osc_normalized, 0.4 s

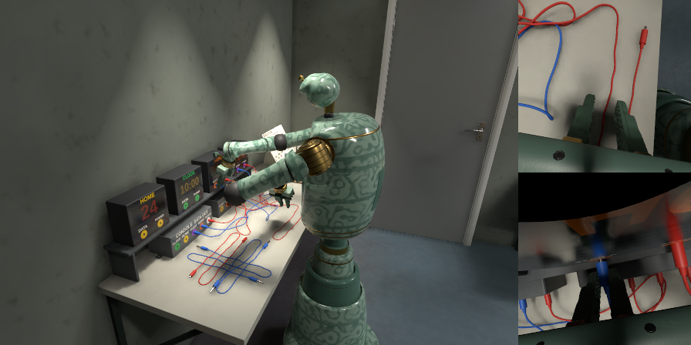R 601 -38 171, 39 0 -92, 1 -100 1, 12. L 260 -76 96, -5 -44 -90, -99 11 0, 25. Base. Camera -158 1192 753, 38 -86 -34, -92 -39 -2

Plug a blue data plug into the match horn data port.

[0.057, 0.000, -0.001, 0.000, 0.000, 0.000, 1.00, -0.002, 0.000, 0.001, 0.000, 0.000, 0.000, 0.54, 0.000, 0.000, 0.000]
